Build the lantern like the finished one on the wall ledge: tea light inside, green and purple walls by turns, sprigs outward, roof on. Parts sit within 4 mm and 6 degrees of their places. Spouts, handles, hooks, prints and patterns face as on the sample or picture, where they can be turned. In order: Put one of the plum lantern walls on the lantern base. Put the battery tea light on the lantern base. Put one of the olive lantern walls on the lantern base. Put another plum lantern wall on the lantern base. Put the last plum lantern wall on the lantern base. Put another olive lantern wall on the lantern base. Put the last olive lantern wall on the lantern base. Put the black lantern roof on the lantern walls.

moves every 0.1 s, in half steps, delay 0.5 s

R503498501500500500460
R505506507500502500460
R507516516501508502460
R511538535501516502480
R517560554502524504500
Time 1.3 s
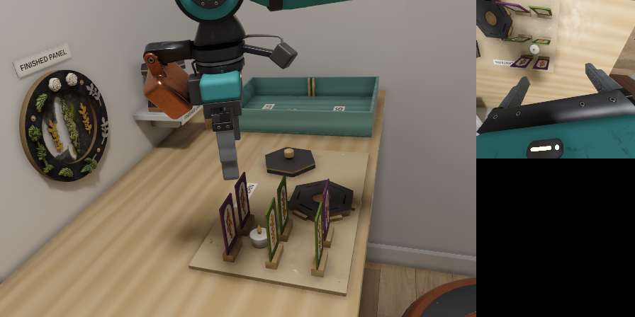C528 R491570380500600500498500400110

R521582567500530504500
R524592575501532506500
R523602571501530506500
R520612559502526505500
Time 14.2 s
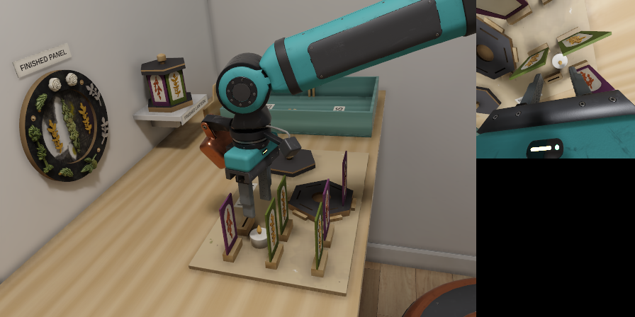C528 R497611404499600497450497413052

hold
R503512501
R503528501
R501544502
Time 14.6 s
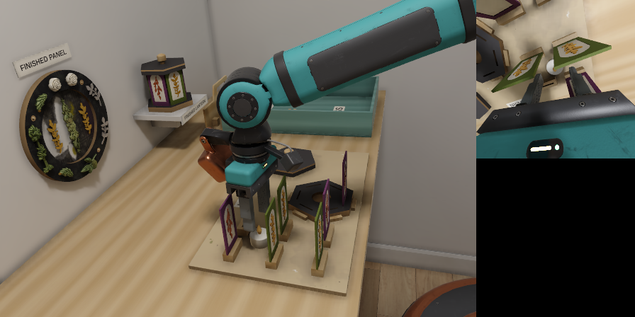C528 R497615401498600497453496412052

R500544500
R502536499
R502522499
hold
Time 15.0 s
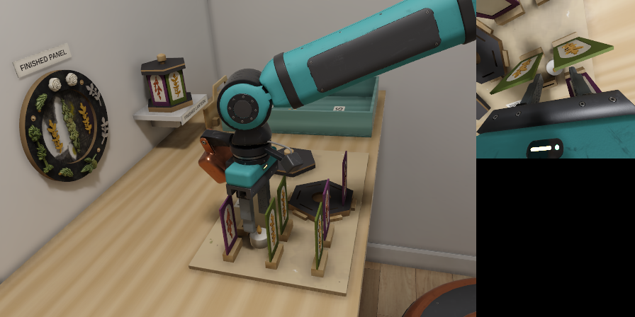C528 R497616401498600497453496412052

hold
hold
R502498499500500500482
hold
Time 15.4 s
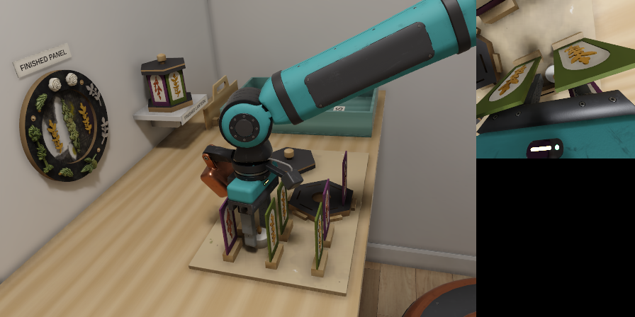C528 R497624402498600497453496412052

hold
hold
hold
hold
R504484505
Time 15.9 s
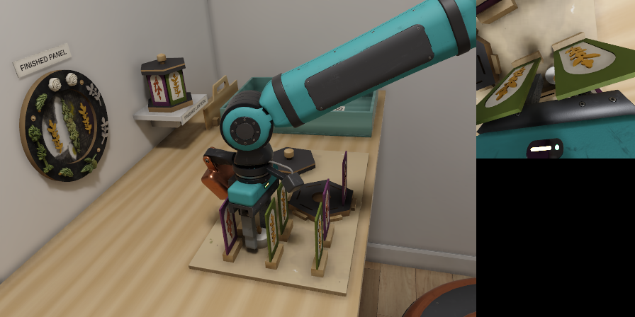C528 R497625402498600497453496412048

R506468515
R515446533500502500500
R522438556500504500500
R535448583502506499500
R547468602502508499500
R568486603504510498500
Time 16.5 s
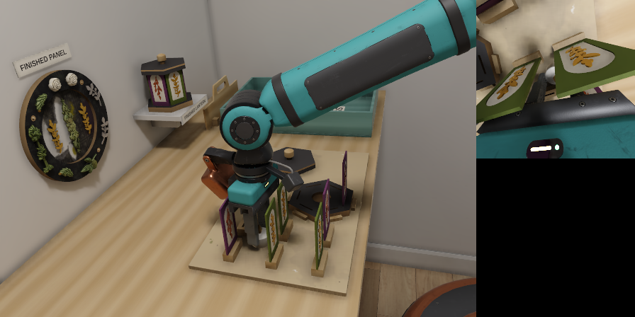C528 R497623402498600497453496412037

R586494591504512498500
R605498565504512498500
R614498541504510498500
R606502521504508498500
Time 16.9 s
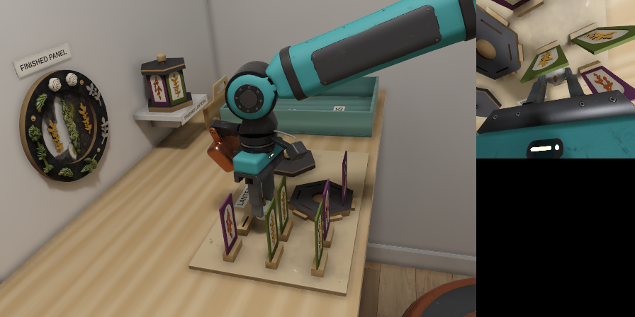C528 R501614413498600497451496413037

R584506511504506498500
R553510505
R528512503501502497500
R512510501
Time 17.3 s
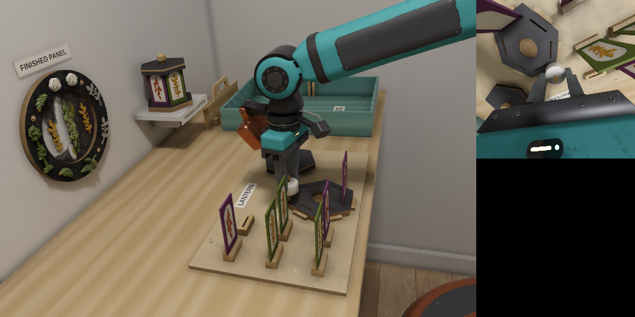C528 R516613428499600498445498417037

R504508500
hold
hold
hold
